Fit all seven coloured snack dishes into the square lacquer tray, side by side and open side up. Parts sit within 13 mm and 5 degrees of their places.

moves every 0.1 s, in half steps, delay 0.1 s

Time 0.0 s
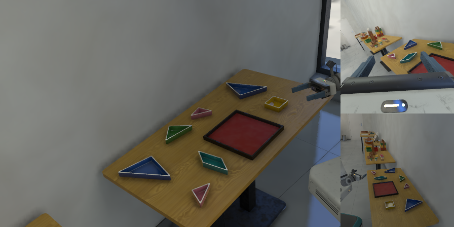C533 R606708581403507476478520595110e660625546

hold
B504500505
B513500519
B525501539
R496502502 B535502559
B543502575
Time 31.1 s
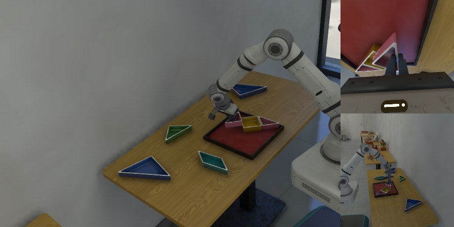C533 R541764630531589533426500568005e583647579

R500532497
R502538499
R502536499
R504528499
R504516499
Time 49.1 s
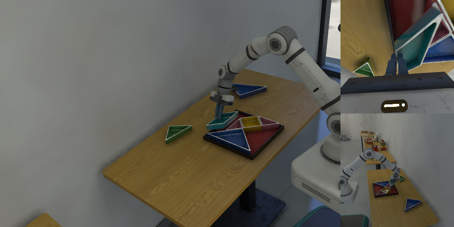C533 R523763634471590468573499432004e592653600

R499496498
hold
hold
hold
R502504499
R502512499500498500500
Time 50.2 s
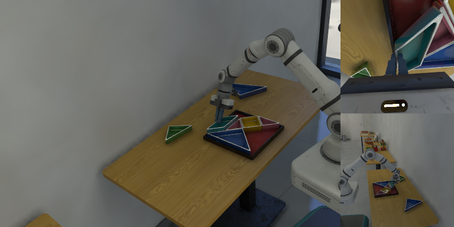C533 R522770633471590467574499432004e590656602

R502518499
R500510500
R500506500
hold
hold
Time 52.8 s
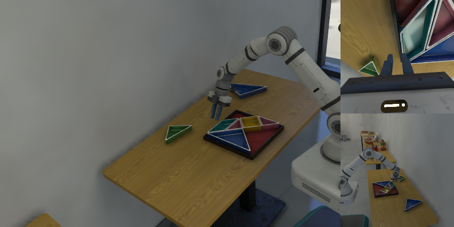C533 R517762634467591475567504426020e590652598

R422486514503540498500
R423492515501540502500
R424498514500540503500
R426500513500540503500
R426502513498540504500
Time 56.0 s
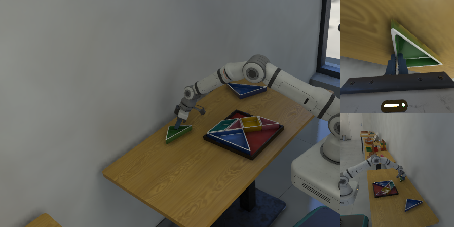C533 R469776643454588506487500401005e566679596

R506442501500502500500
R517432502500504500500
R543434507500510500500
R576442512500516500500
R602456516500520500500
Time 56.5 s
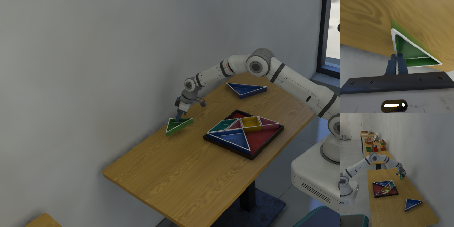C533 R473763643454588508483500401005e571669594

R610468517500520500500
R610480517499522498500
R610488517497522500500
R613494518497522500500
R613496518499522498500
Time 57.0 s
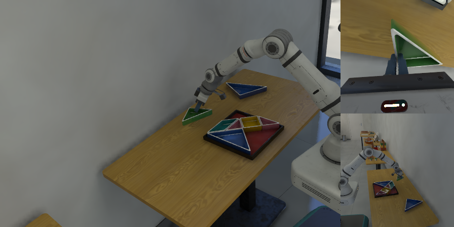C533 R500756648456588516465500406005e587651591

R610500517499522498500
R610502517500522500500
R612506519500522500500
R612510516500522500500
R610518517499522498500
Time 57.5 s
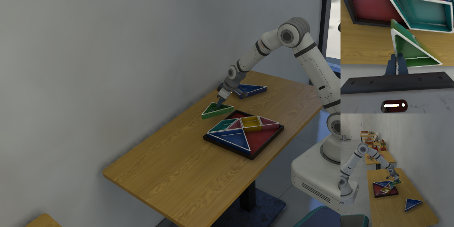C533 R529756653460588524447499415005e601641590

R610524517499522498500
R596526516500520500500
R574524510500514500500
R545516505500508500500
hold
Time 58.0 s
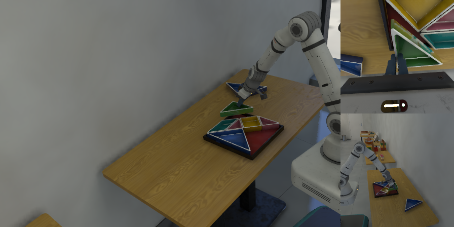C533 R555762657465589531433499426005e611637591

R503502500500502500500
hold
R500498500
hold
R500500500
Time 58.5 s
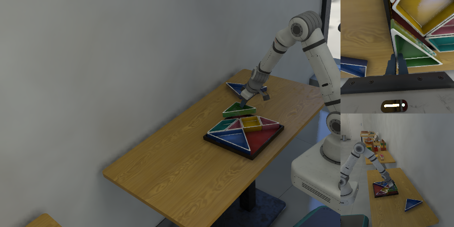C533 R557763657466589531432500427005e611638592

R499508498
R499516498
R500526500
R500530500
R502530499
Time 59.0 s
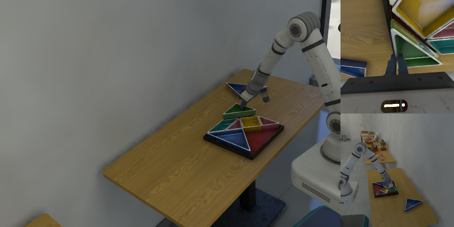C533 R557766657466589531432500427005e610639594

R502526499
R502522499500502500500
R502514499
R500508497
R499504498
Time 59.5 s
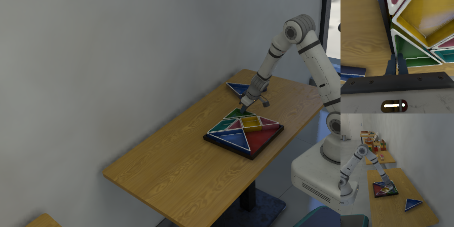C533 R558773657467589531431500427005e607642597

R499502498
hold
hold
R500500500500500500515
hold
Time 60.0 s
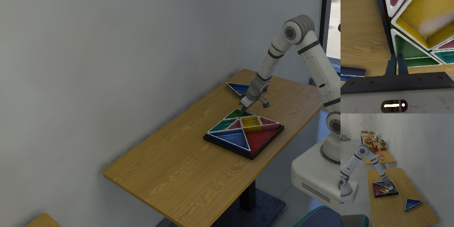C533 R557773657466589531431500428005e607643598

hold
hold
R502500499
hold
R500496500
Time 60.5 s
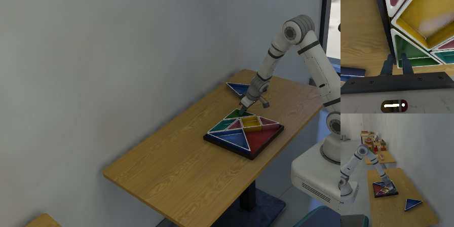C533 R557773657467589531431500427020e607643598

R500482500502500503500
R500464503505498503500
R504450515507498505500
R505446532507498509500
R511450560503496513500
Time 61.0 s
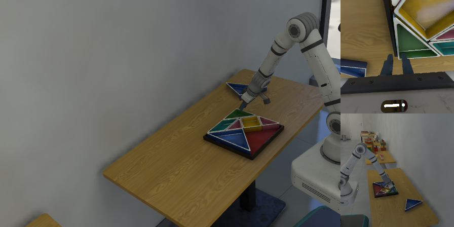C533 R558766659463587534432500427020e610640595

R514458583501494514500
R520470599500490513500
R522480605500488510500
R523488607498486507500
R523494607497486502500
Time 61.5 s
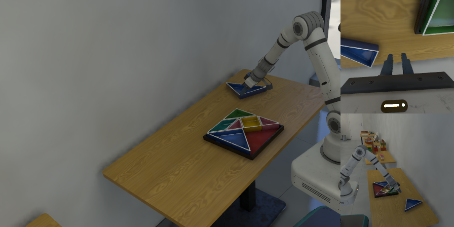C533 R562757682452582531438493422020e617642602

R523500607499484498500
R525504605499482496500
R527512606498482491500
R527518606499484486500
R526526601501486482500
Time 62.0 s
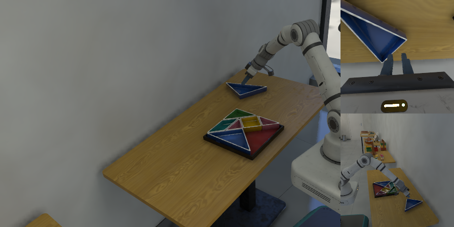C533 R568759710451584521451493413020e620657620

R525530593502488483500
R520530571502492486500
R513522546501496489500
R505510522
hold
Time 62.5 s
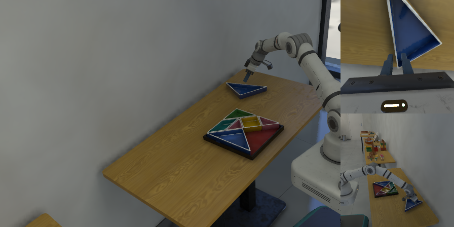C533 R573766728461590517458499409020e620677634

hold
hold
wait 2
R498516501
R498534501
R497544500
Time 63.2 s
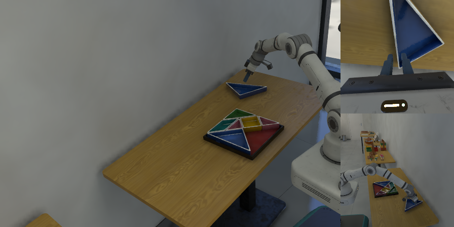C533 R573767729461590518458500409020e619678635

R499538498
R502530499
R502520499
R500508500
hold
